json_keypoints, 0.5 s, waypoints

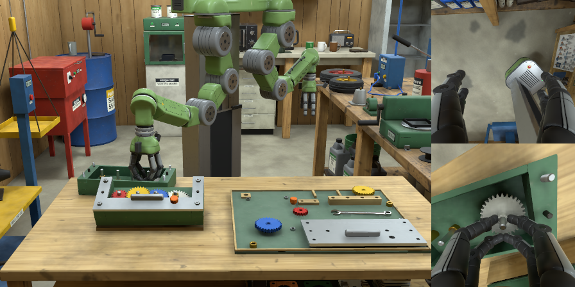R 147 -580 910, 2 -5 -100, 92 38 0, 12, tips 18 -14 146, 18 14 146, -18 5 143, -18 -6 143. L 70 467 944, 0 0 -100, 66 -76 0, 126, tips 18 74 147, 18 -74 147, -18 -74 147, -18 74 147. Base. Camera 1321 -1444 1498, -67 68 -31, 71 70 0
{"right": {"points": [144.8, -574.0, 1029.8, 132.5, -586.0, 910.0, 161.9, -573.7, 909.9], "thumb": [18.4, -14.0, 146.1], "index": [18.4, 13.8, 145.7], "middle": [-18.4, 5.3, 142.7], "ring": [-18.4, -5.7, 142.8]}, "left": {"points": [69.9, 467.1, 1063.6, 117.4, 412.0, 943.4, 21.7, 522.4, 943.8], "thumb": [18.4, 74.0, 146.6], "index": [18.4, -74.1, 146.5], "middle": [-18.4, -74.1, 146.5], "ring": [-18.4, 74.1, 146.5]}, "base": [0.0, 0.0, 0.000]}

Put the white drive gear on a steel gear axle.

{"right": {"points": [144.7, -574.3, 1033.5, 129.3, -587.6, 913.7, 164.8, -572.7, 913.7], "thumb": [18.4, -17.8, 146.4], "index": [18.4, 17.9, 146.3], "middle": [-18.4, 8.3, 143.0], "ring": [-18.4, -9.4, 143.3]}, "left": {"points": [70.1, 467.1, 1063.6, 117.5, 412.0, 943.4, 21.8, 522.4, 943.8]}}
